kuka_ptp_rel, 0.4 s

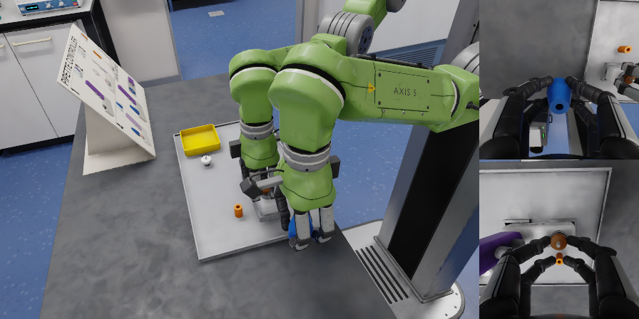R joints -33 3 54 46 134 128 77, 482 59 70, 0 0 -100, 0 100 0, 22, tips 18 -19 146, 18 19 146, -18 13 144, -18 -13 144. L joints 5 -27 87 50 55 -142 141, 467 229 135, 0 0 -100, 0 -100 0, 17, tips 18 16 146, 18 -16 145, -18 -15 145, -18 15 145. Torso joints 787. Base. Camera 622 532 570, -16 -75 -65, -96 27 -7

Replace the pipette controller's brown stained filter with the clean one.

R: PTP_REL {A1 0.82, A2 1.77, A3 2.31, A4 -1.90, A5 -2.40, A6 3.69, A7 -3.22}
R: GRIP(7.0)
L: PTP_REL {A1 0.02, A2 0.06, A3 -0.04, A4 -0.04, A5 0.00, A6 0.01, A7 -0.03}
L: GRIP(1.7)
